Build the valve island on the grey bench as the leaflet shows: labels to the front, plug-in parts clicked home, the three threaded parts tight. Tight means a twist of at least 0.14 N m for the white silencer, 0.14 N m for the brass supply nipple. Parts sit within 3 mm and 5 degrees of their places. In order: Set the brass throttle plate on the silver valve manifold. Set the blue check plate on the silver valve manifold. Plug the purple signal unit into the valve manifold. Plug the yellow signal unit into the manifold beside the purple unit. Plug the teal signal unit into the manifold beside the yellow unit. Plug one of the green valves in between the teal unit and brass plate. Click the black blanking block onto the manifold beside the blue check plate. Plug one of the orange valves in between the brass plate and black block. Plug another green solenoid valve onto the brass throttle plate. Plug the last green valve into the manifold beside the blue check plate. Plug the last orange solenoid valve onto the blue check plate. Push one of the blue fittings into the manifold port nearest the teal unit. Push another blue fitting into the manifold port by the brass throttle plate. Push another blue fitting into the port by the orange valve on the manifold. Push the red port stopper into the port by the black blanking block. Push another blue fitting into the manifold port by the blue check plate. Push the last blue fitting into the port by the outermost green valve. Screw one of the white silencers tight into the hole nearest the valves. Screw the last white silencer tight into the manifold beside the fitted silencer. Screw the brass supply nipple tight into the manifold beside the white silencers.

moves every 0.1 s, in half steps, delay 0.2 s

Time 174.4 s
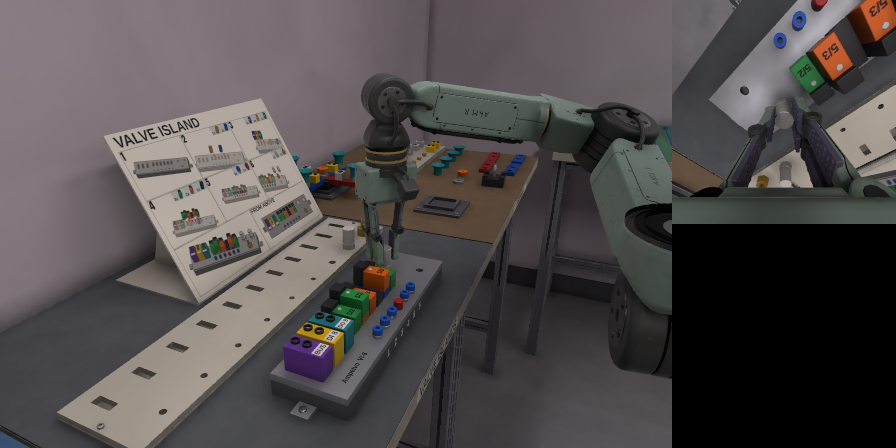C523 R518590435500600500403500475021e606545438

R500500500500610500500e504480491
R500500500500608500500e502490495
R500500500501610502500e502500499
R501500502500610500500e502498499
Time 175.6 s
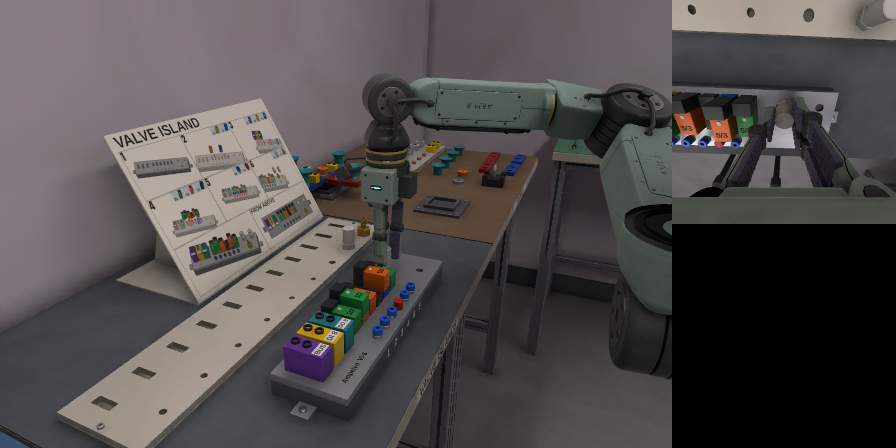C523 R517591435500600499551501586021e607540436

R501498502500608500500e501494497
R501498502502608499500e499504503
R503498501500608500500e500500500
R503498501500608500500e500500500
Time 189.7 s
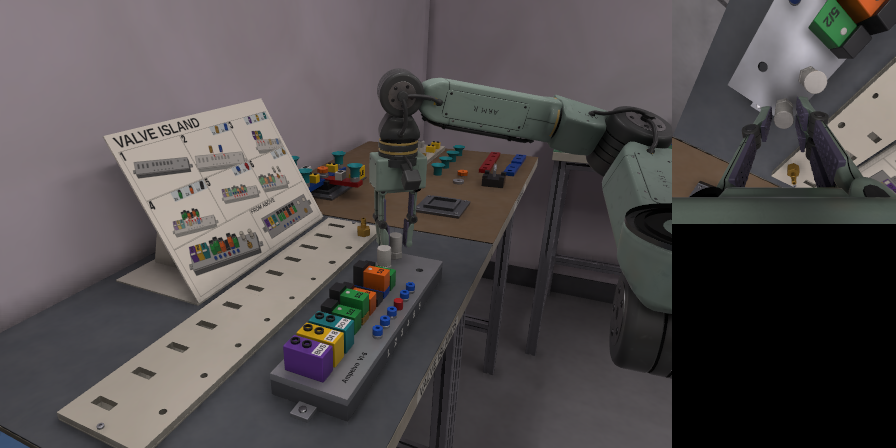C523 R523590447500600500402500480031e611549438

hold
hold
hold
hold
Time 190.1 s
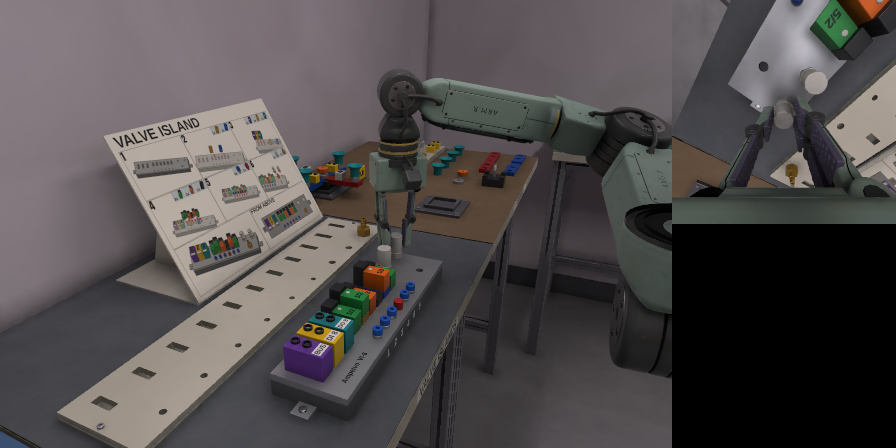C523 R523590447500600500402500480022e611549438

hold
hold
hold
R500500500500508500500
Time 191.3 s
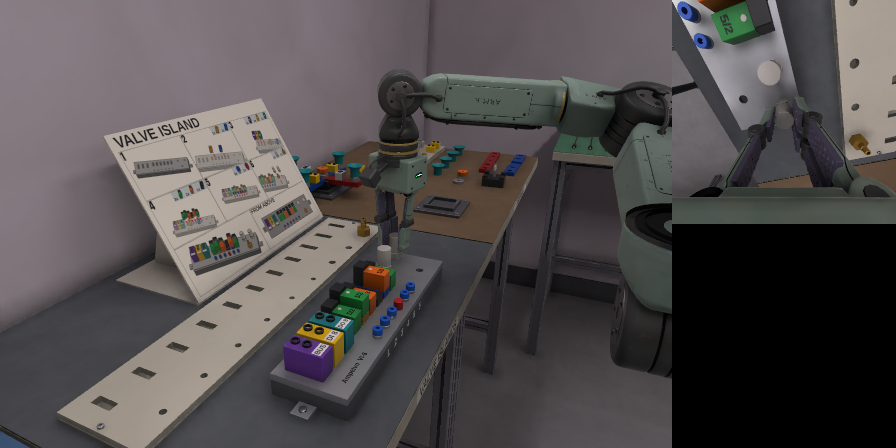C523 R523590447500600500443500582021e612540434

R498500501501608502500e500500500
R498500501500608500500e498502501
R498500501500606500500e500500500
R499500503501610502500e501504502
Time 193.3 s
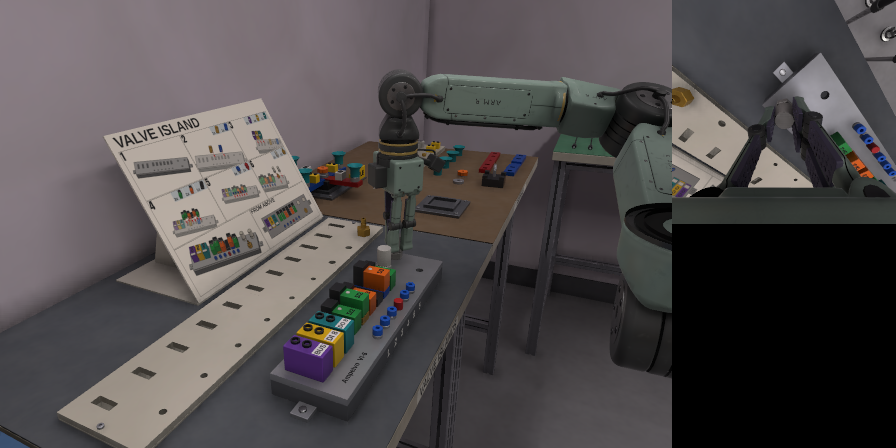C523 R523590447500600500536500407021e612540434

hold
hold
R499500498502492499500
R499502498502452499500e497524511
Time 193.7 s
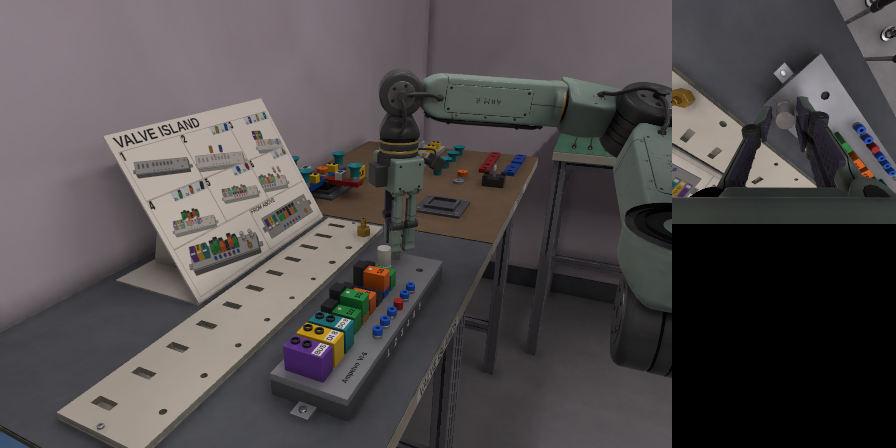C523 R523590447500600500536500407031e612540434

R500502500500412500500
R500502500499394498500
R500500500500392500500
R500500500500394500500e497518506
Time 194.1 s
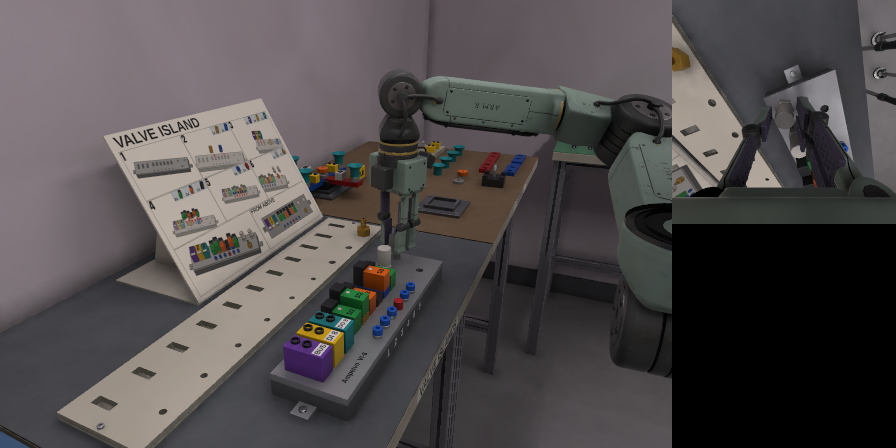C523 R523590447500600500580500440031e612546437

R500500500500392500500e496504502
R500500500500390500500e496504502
R500500500500392500500e500498500
R500500500500390500500
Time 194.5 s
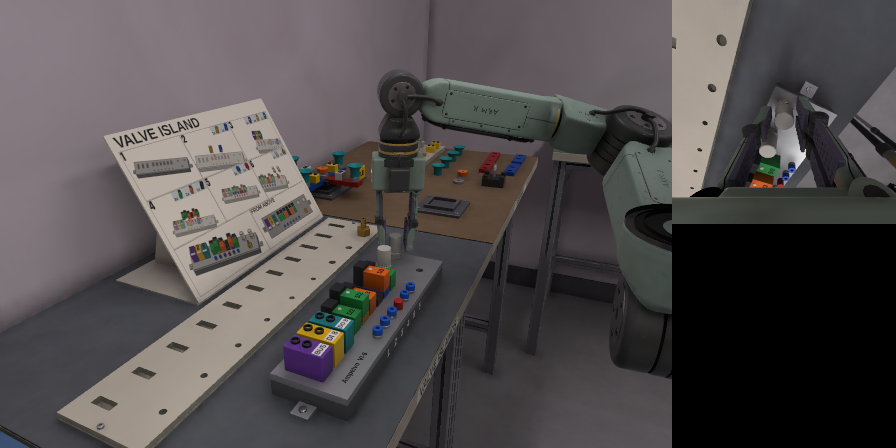C523 R523590447500600500600500506031e611548438

R502500499500392500500e499496498
R500502500500392500500e499496498
R500500500500392500500e500488496
R500498500500392500500
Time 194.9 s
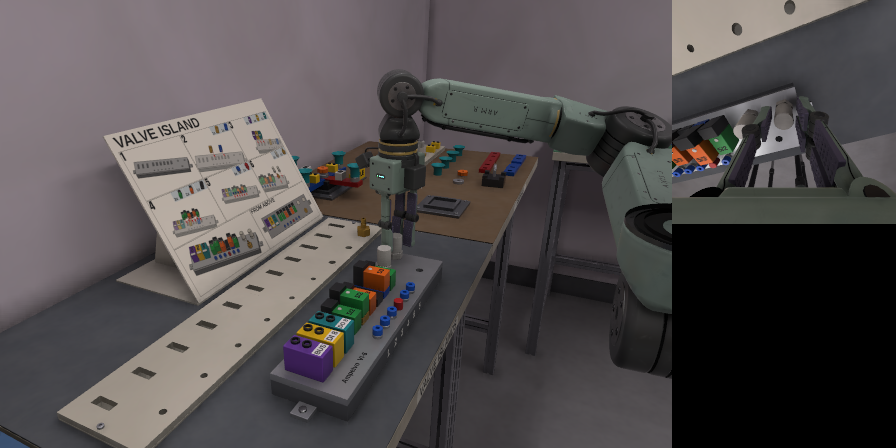C523 R523590447500600500563500578031e611549438

R500498500502390499500e500498500
R500500500500390500500e500498500
R500500500500392500500e500502500
R500500500500390500500e502498499
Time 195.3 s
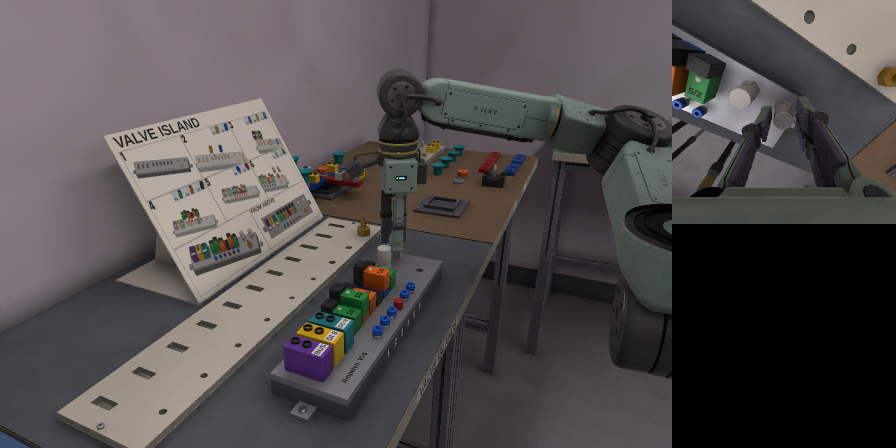C523 R523590447500600500475500597031e611548438

R500500500500390500500
R500500500500394500500e502498499
R500502500500390500500e499496498
R500500500500392500500e499496498
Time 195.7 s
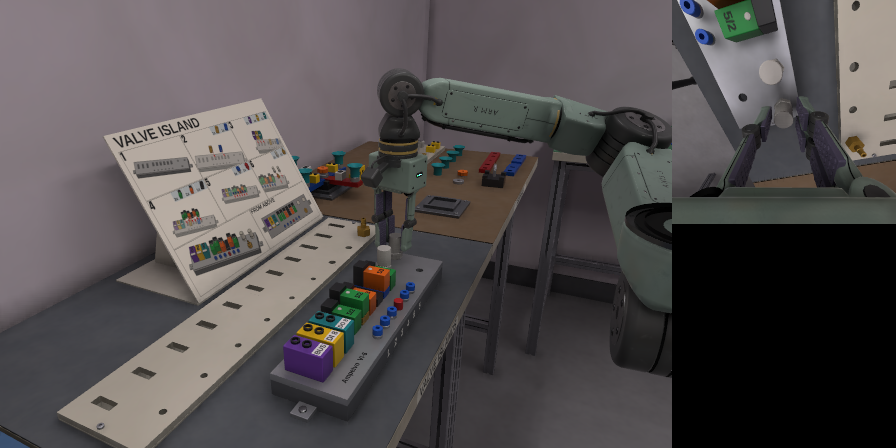C523 R523590447500600500417500556031e611549438

R500500500500398500500e499496498
R500500500502438499500
hold
R500500500500496500500
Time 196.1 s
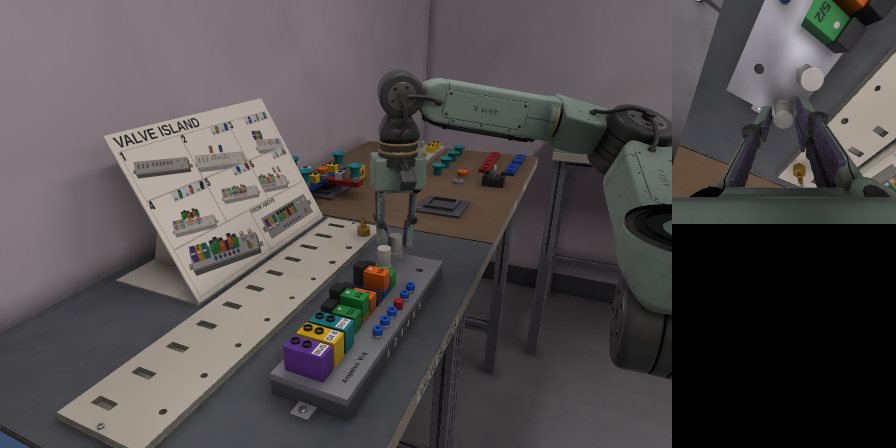C523 R523590447500600500401500484031e611548438

R500500500500500500481
hold
hold
hold
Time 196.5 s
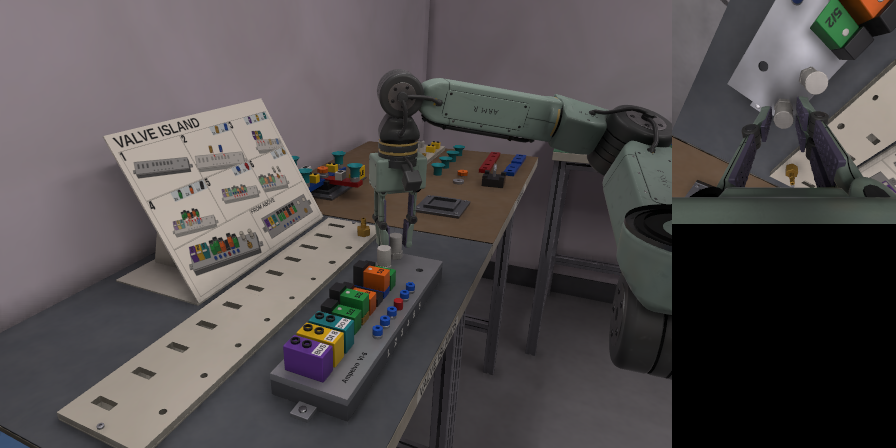C523 R523590447500600501402500480027e611548438

hold
hold
hold
hold
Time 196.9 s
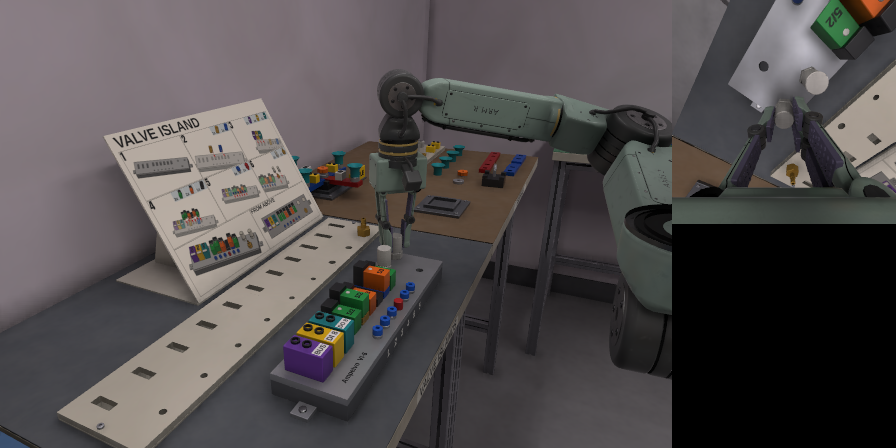C523 R523590447500600501402500480021e611548438

R500500500498508501500
R500500500498546501500
R500500500500586500500
R500500500500604500500
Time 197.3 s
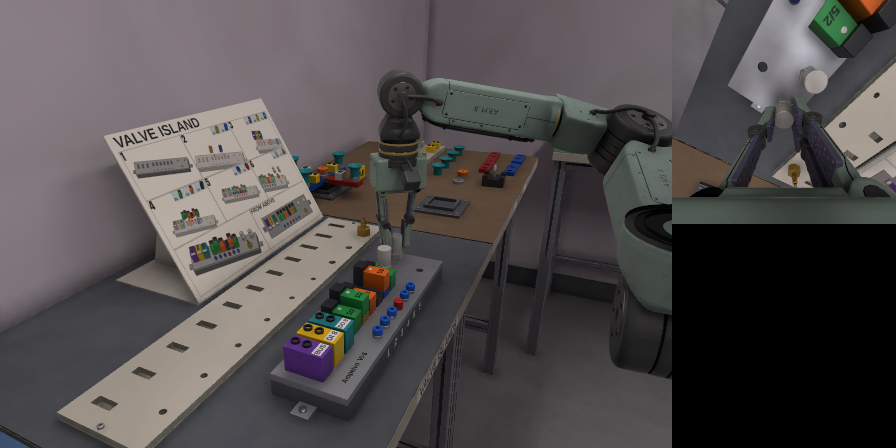C523 R523590447500600500400500495021e611547437

R500500500500606500500
R498500501500608500500e503474489
R498500501501612502500e502486495
R498500501501610502500e500500500
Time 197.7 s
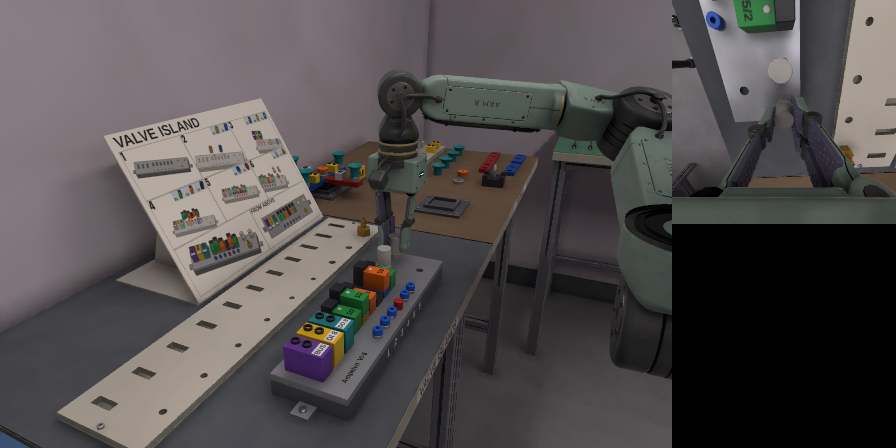C523 R523590447501600500427500568021e612540435

R498500501501608502500e500500500
R498500501501610502500e500502500
R498500501501610502500e500500500
R498500501501608502500e500502500
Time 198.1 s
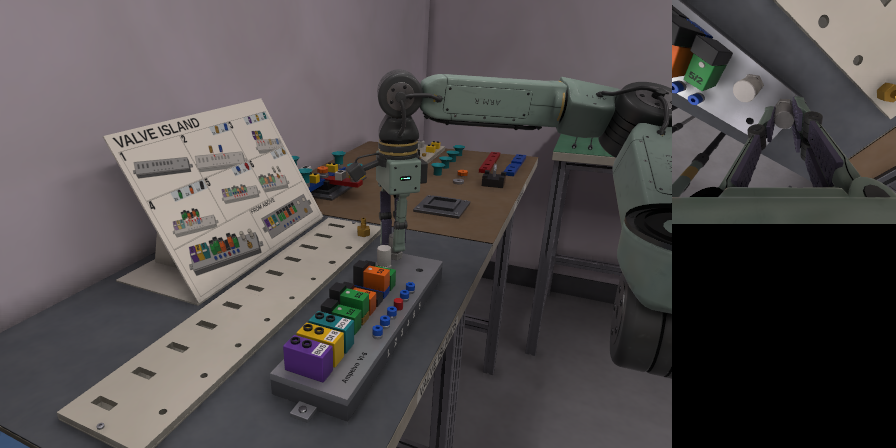C523 R523590447500600500501500600021e612540434

R498500501501610502500e500500500
R499498503500606500500e499504503
R499498503502608499500e500500500
R499498503503610501500e500502500
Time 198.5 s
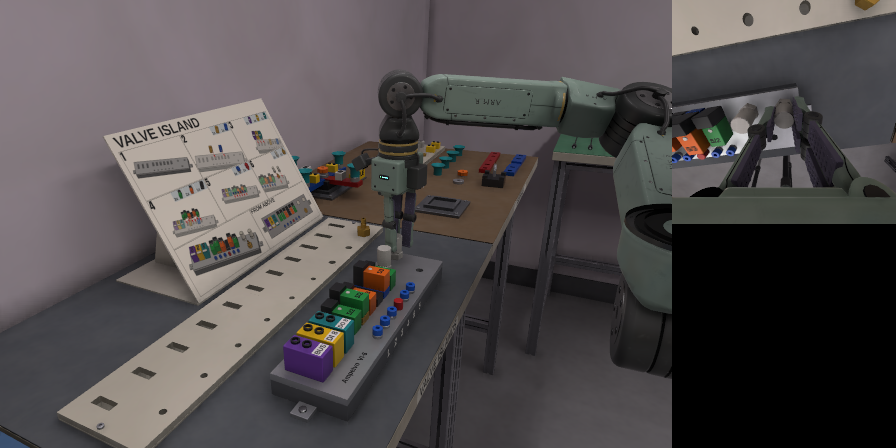C523 R523590447500600499567500574021e612540434

R499498503503608501500e499496498
R499498503502610499500e500498500
R499498503502608499500e500498500
R499498503502610499500e500500500
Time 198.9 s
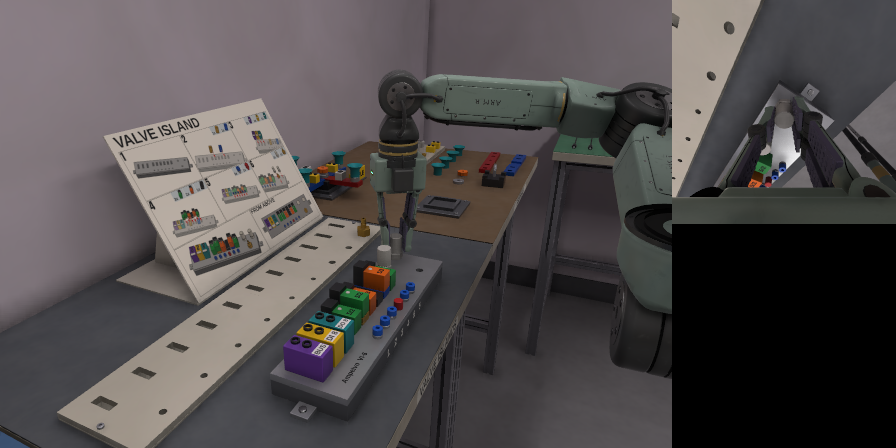C523 R523590447500600499600500491021e612540434

R501498502502608499500e499498498
R501498502502610499500e498500501
R501498502500600500500e498500501
R501498502500564500500
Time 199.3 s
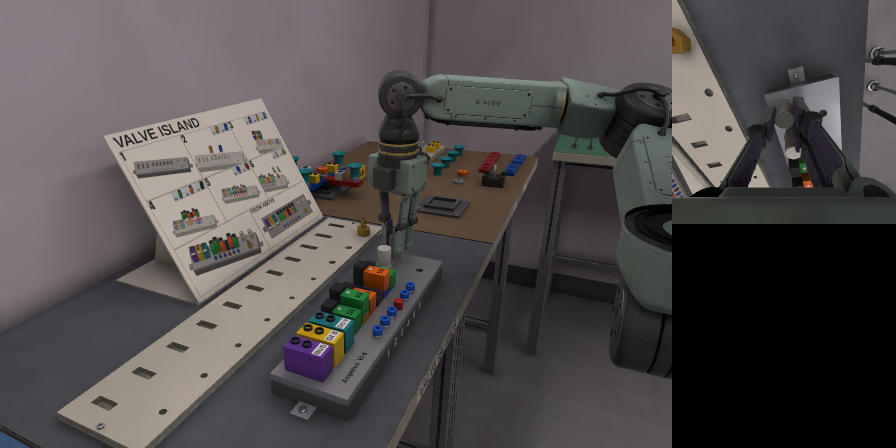C523 R523590447500600500561500421021e612540434

hold
hold
hold
R501498502502500499510
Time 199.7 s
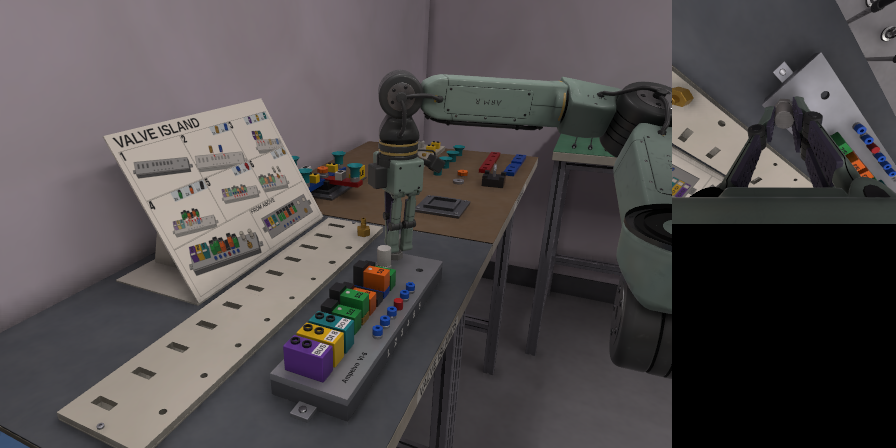C523 R523590447499600500536500407021e612540434

hold
hold
hold
R499500498500474500500
R499502498500430500500
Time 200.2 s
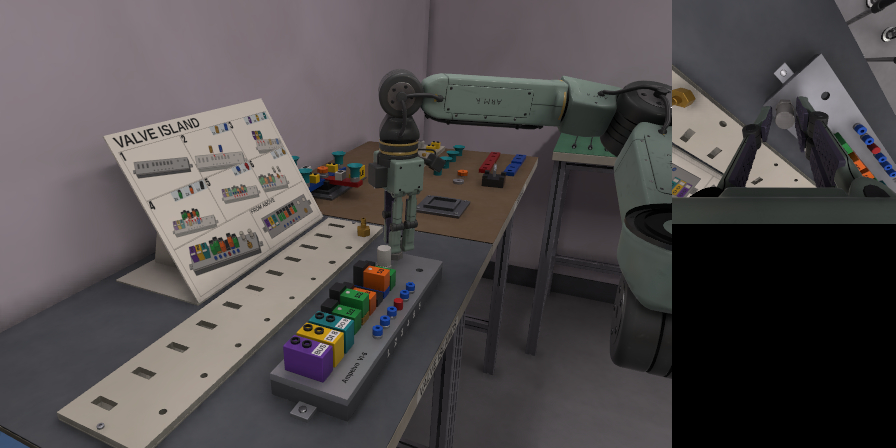C523 R523590447500600500536501407031e612539434

R500502500499402498500e494542519
R500500500499394498500
R500500500500392500500
R500500500500390500500e498514505
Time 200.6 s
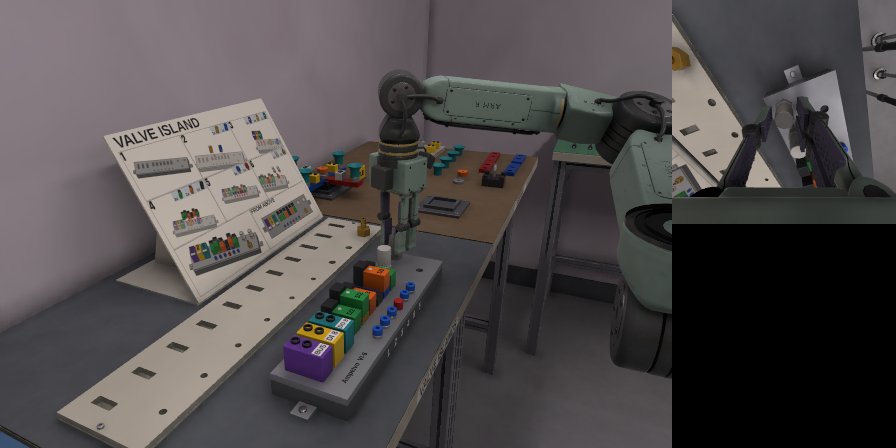C523 R523590447500600500573500432031e612544436

R500500500500392500500e498502501
R500500500500392500500e500500500
R500500500500392500500e500500500
R500500500500390500500e498502501
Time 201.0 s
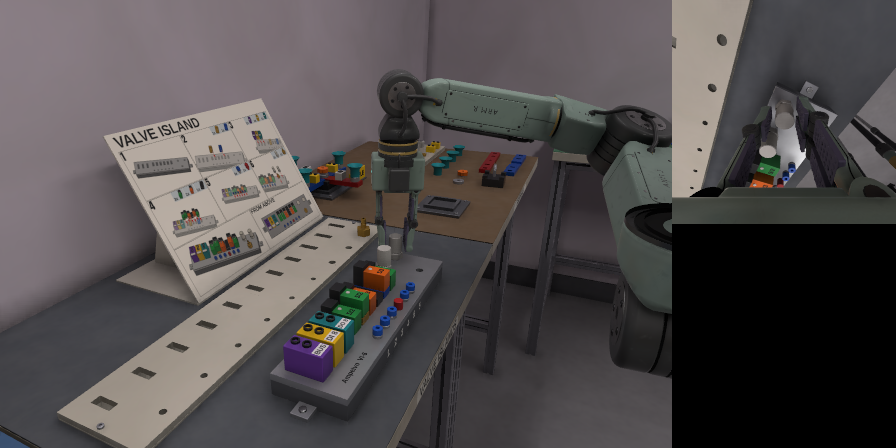C523 R523590447500600500600500507031e611549438

R500500500500392500500e501494497
R500500500500392500500
R502500499502390499500e500498500
R500502500500390500500e500498500
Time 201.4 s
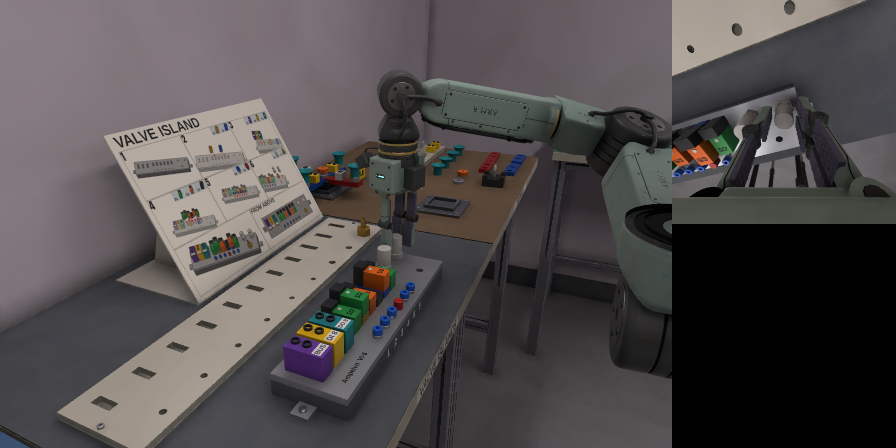C523 R523590447500600500555500584031e611549438

R500500500500390500500e503490496
R500500500500390500500e501496497
R500500500500390500500e500500500
R500500500500392500500e500500500
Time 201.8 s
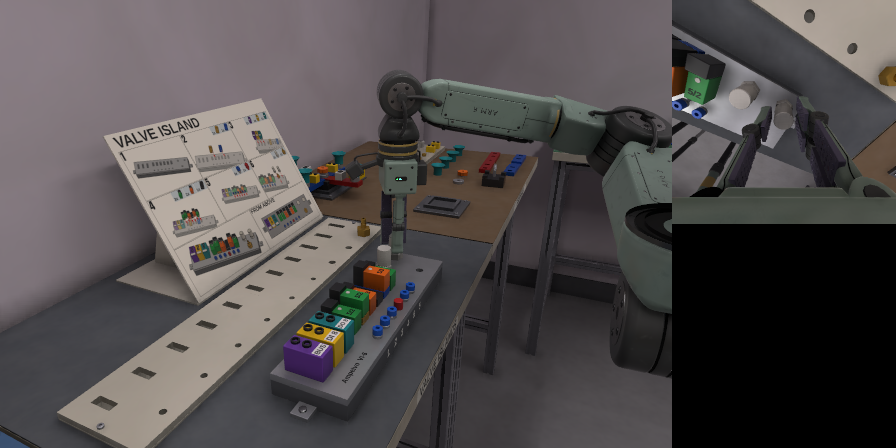C523 R523590447500600500475500597031e611548438

R500498500500392500500e499506503
R500500500500392500500e499496498
R500500500500392500500
R500500500500390500500e497496499
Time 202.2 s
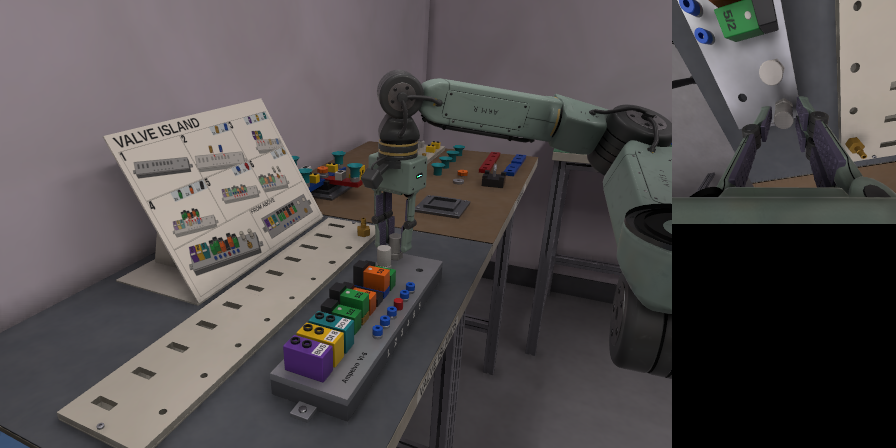C523 R523590447500600500412500548031e611548438

R500500500500414500500e500486496
R503500501502460499500
R500500500
hold
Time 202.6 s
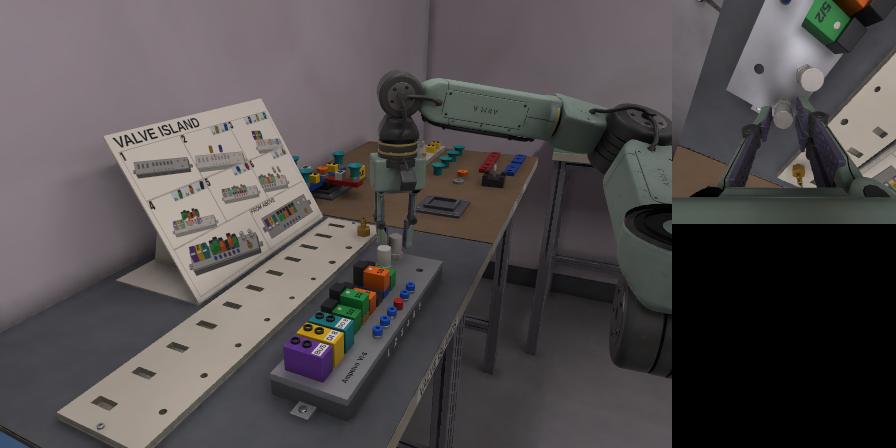C523 R523590447500600500401500484031e611547438

R500500500500502500481
R500500500
hold
hold
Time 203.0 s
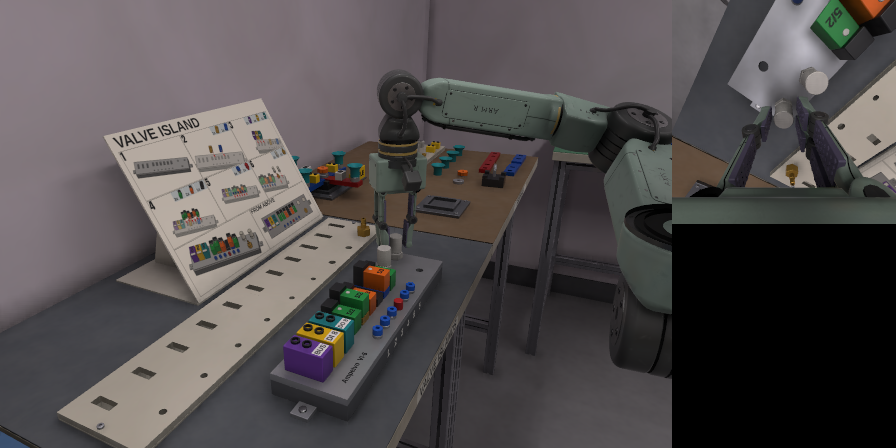C523 R523590447500600500402500480029e611547438

hold
hold
hold
hold
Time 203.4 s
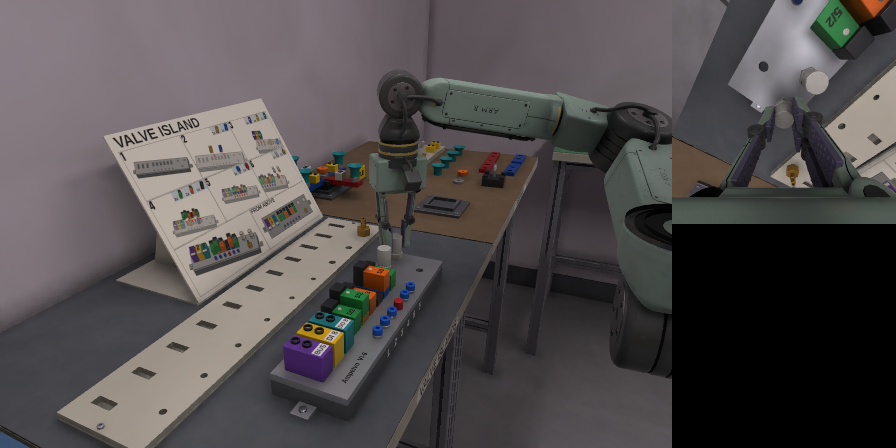C523 R523590447500600500402500481021e611547438

R500500500500524500500
R500500500500568500500
R500500500500598500500
R500500500500608500500
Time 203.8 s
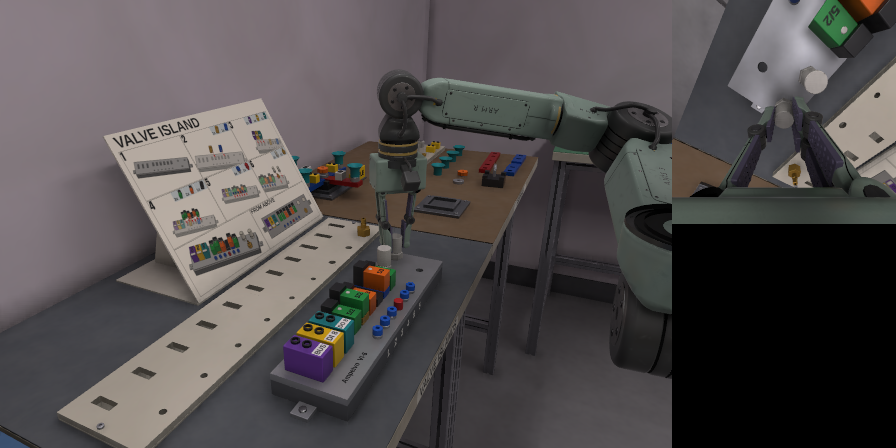C523 R523590447500600500400500495021e612545437

R498500501500610500500e502482492
R498500501501608502500e504492495
R498500501501608502500e503492496
R498500501501610502500e502498499
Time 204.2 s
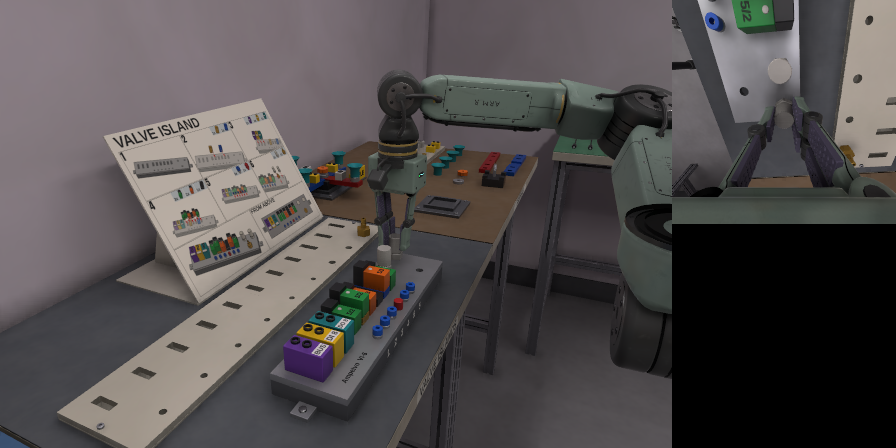C523 R523590447501600500427501568021e612540435

R498500501501610502500e502500499
R498500501501608502500e500502500
R498500501501608502500e500502500
R498500501501608502500e500502500
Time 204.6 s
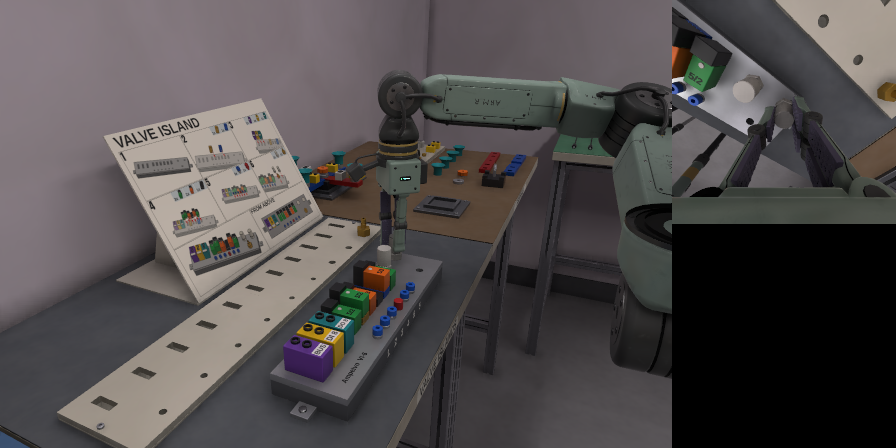C523 R523590447500600499501501600021e612540434

R498500501503610501500e500500500
R499500503502608499500e500498500
R499500503500606500500e500500500
R499500503502606499500e500500500
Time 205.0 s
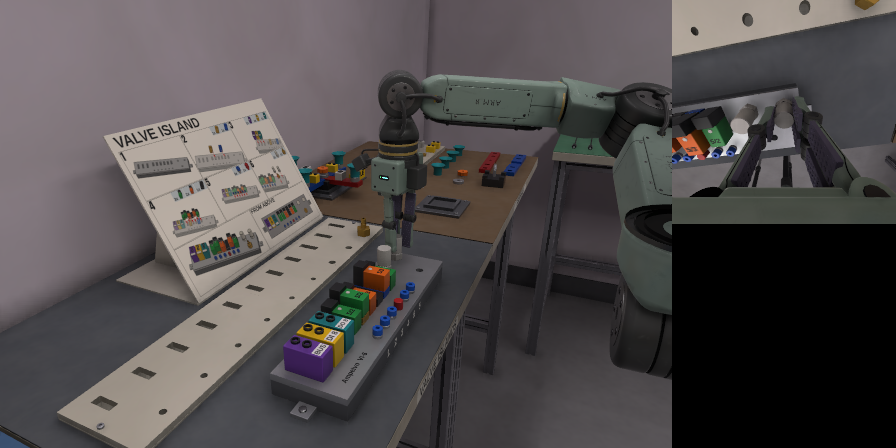C523 R523590447500600499575500566021e612540434

R499498503502608499500e500500500
R499498503502610499500e500500500
R499498503502608499500e500498500
R501498502502606499500e500500500
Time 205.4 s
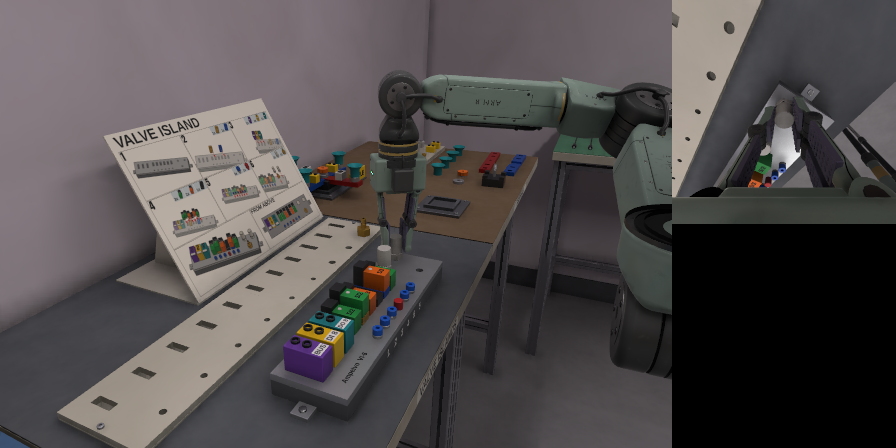C523 R523591447500600499600500490021e612540434

R501498502502610499500e500498500
R501498502502610499500e498500501
R501498502500584500500
R501498502500544500500
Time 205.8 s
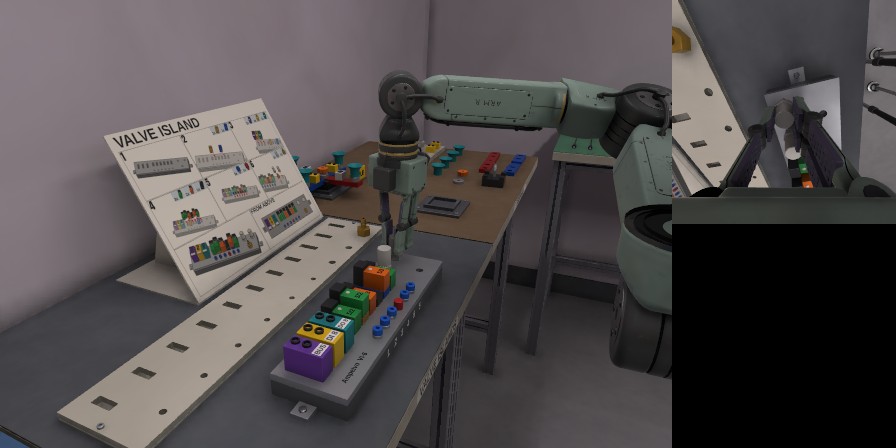C523 R523591447500600500569500427021e612540434

hold
hold
R500498500500502500510
hold
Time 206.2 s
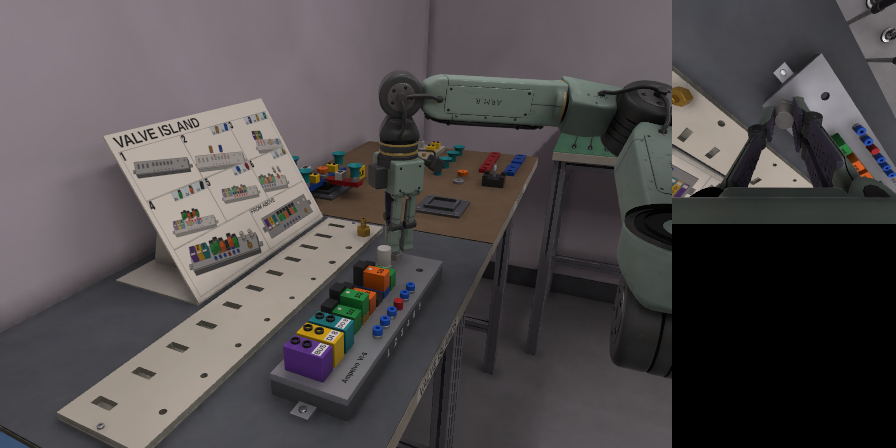C523 R523591447500600500537500407021e613539434

hold
hold
hold
hold
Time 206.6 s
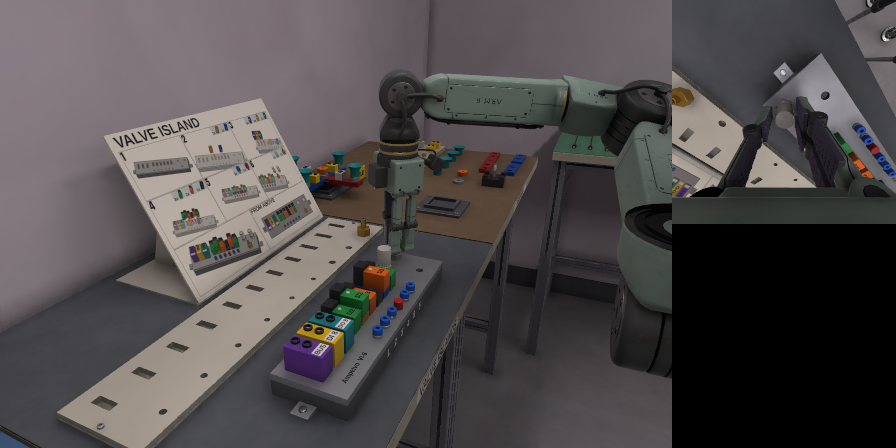C523 R523590447500600500536500407031e613539434

R500488500500456500500
R500476500500410500500
R499468503500396500500
R496466509502396499508e484526516
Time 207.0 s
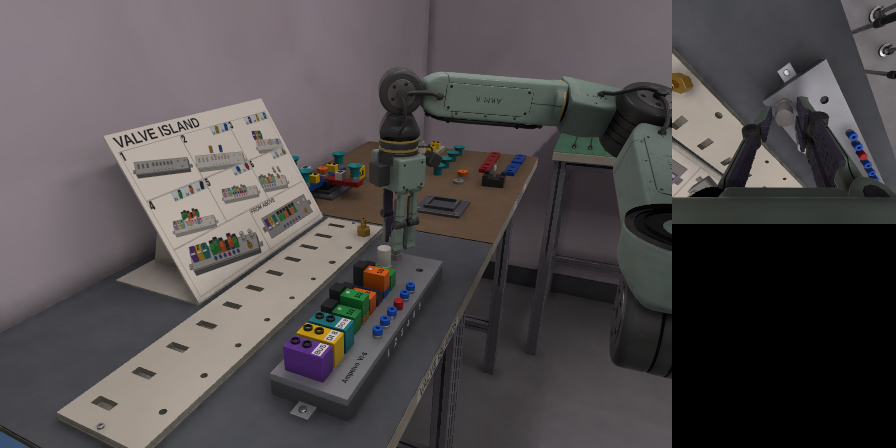C523 R523588447499600500564500424031e612541435

R491472525502394499500
R486484542499394498500e474506510
R482492558499394498500e468500508
R479494569502396499500
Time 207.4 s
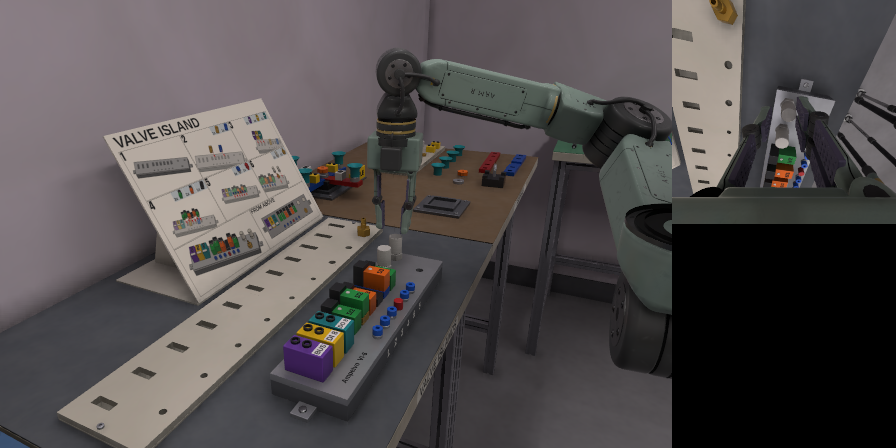C523 R522582451500600500599500483031e609545438

R475502575501396502500
R474508578500394500500e454510512
R477510574502396499500e457496505
R478510564503398501500e464490501
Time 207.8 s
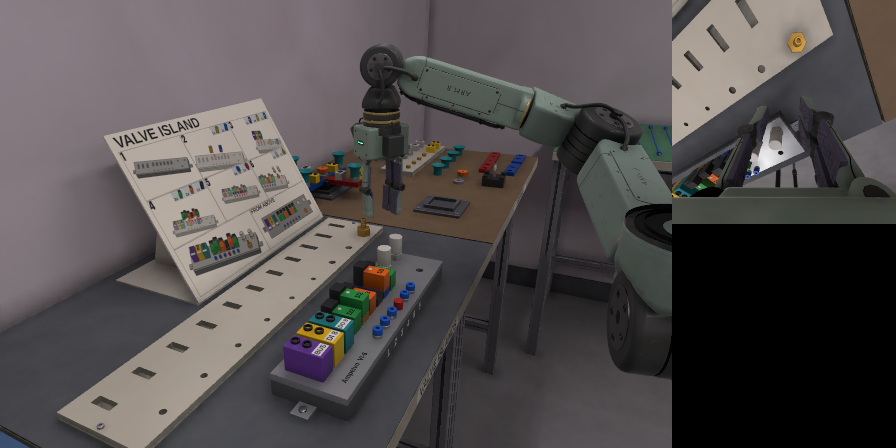C523 R516582468500600498574501567039e598548441

R482514555503396501500e469494501
R486516549503394501500e472506504
R487516539501394502500
R492518527501400502500
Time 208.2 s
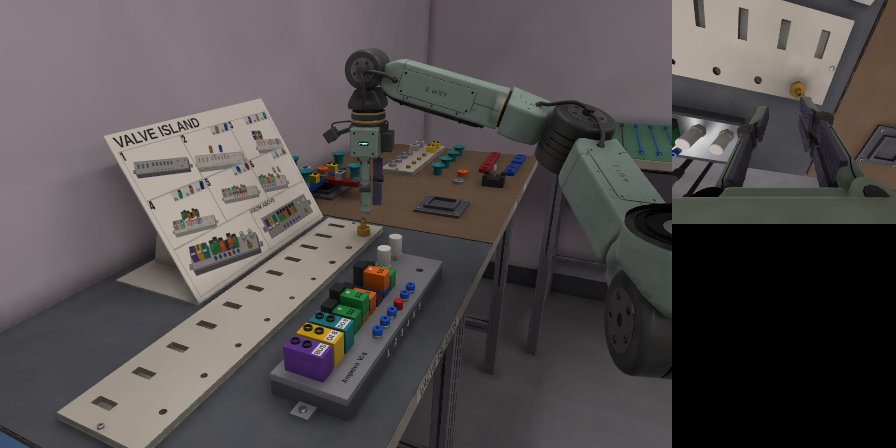C523 R513584480501600499515501599039e591547441

R495518516503422501500
R497514506503448501500
R498508501500474500500
hold
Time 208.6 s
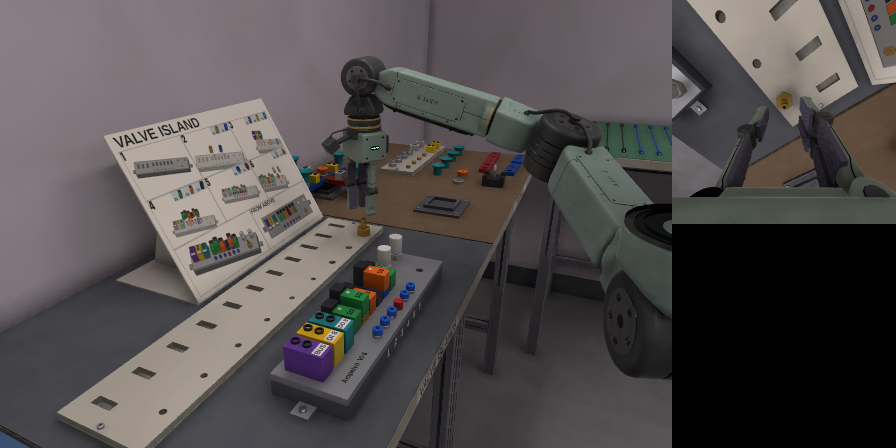C523 R511588485500600500448500586039e587551443

hold
R500522500e508496498
R499542498500500500497e512496498
R500548500500500500500
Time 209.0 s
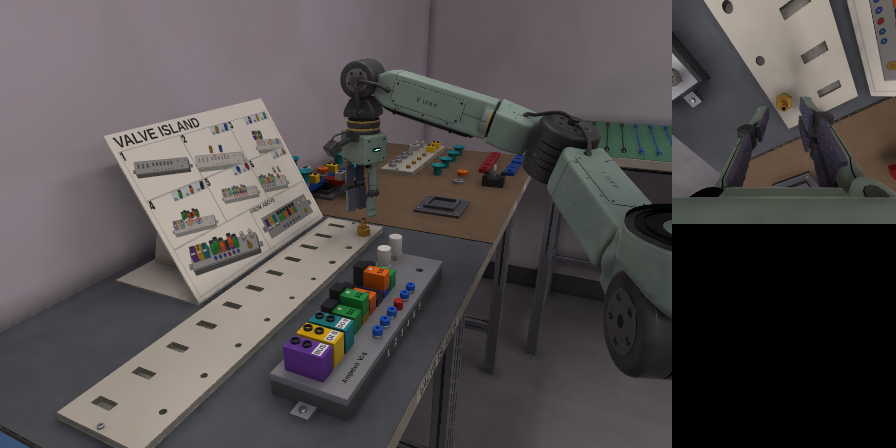C523 R511589485500600500446500584039e587552443

R500542500501500502497
R502530499
R500514500500500500500
hold
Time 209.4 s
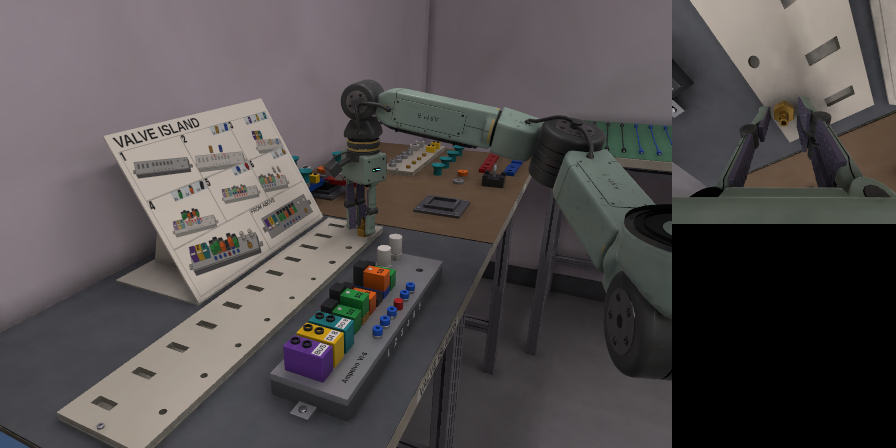C523 R511599485500600500446500584035e590554443

hold
R500500500500500500480
hold
hold
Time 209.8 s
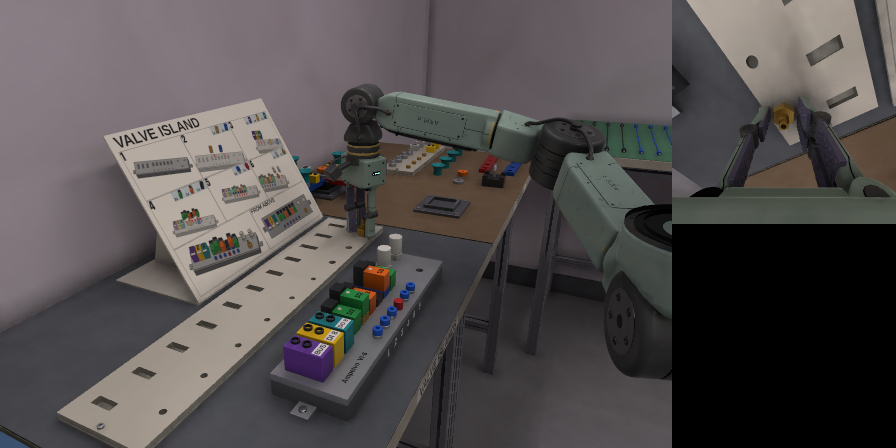C523 R511600485500600500446500584032e590554443

hold
hold
hold
hold
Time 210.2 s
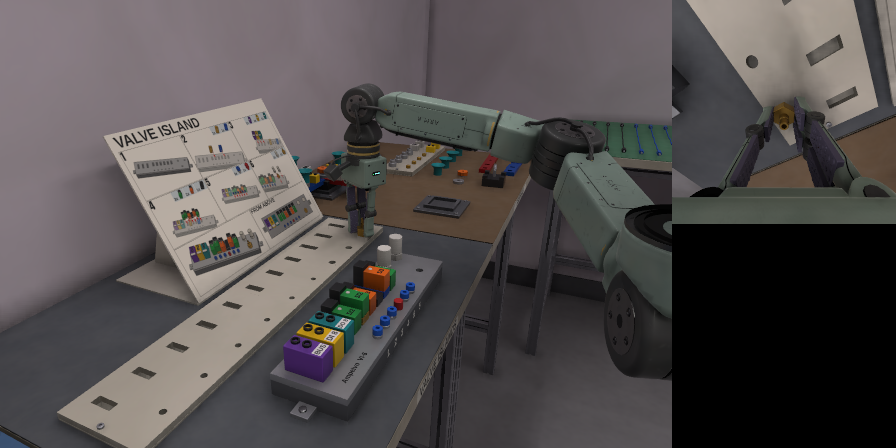C523 R511600485500600500446500584025e590554443

hold
R500482500
R501460497500496500500
R507438484500478500500
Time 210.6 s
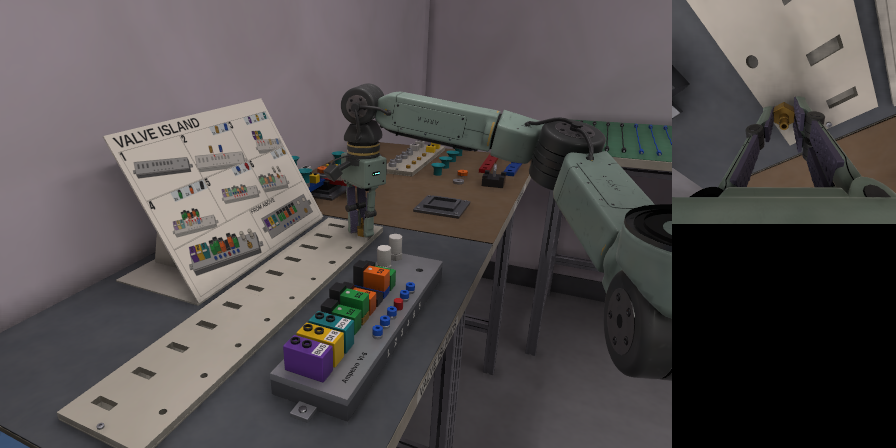C523 R511599485500600500446500584024e590553443

R514428467500456500500
R525430445500436500500
R532438425499422498500
R538452415499414498500
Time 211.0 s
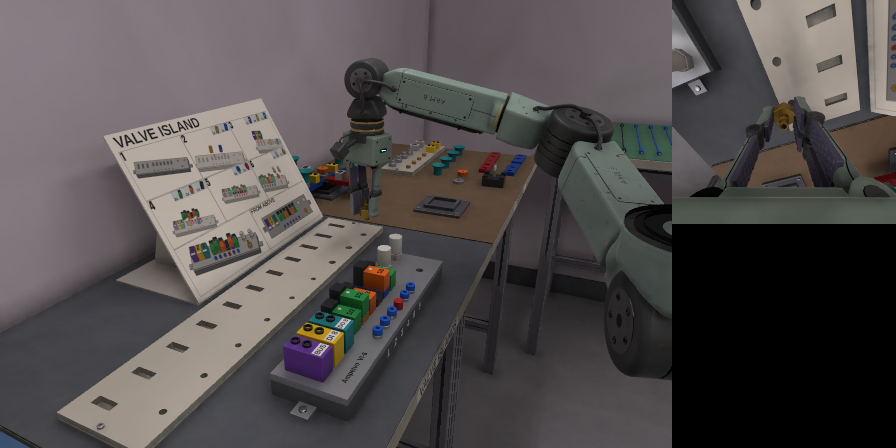C523 R513586479500600500427499569024e591549442

R539462410499406498500e558478482
R541478404497402499500e556480481
R543488399496398497500e559486479
R541506404496402497500e554498482
